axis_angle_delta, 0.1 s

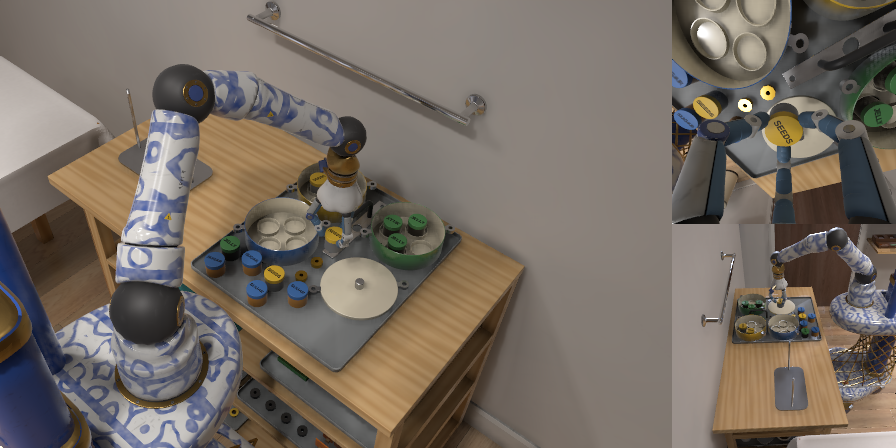R 515 -23 112, -6 0 -100, 52 -86 -2, 38, tips 0 -27 146, 23 13 146, -24 13 146. Base. Camera -269 -582 1121, 57 41 -71, 62 -78 5

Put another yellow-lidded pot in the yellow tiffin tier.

position: 4.5 4.9 1.0; rotation: 0.26 0.66 -0.71 0.7; gripper: 2.3; thumb: 0.0 1.0 -0.4; index: -1.4 -0.8 -0.6; middle: 1.4 -0.8 -0.6
base: 0.0 0.0 0.0
